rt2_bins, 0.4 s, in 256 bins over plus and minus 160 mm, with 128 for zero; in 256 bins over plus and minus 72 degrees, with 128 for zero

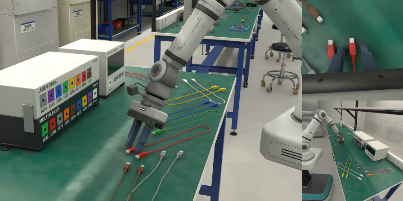R 409 497 17, 8 49 -87, 99 -14 1, 30. Base. Camera -304 1319 521, 59 -74 -32, -78 -63 3

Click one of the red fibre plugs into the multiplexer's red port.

0 128 128 128 128 128 128 254 128 128 128
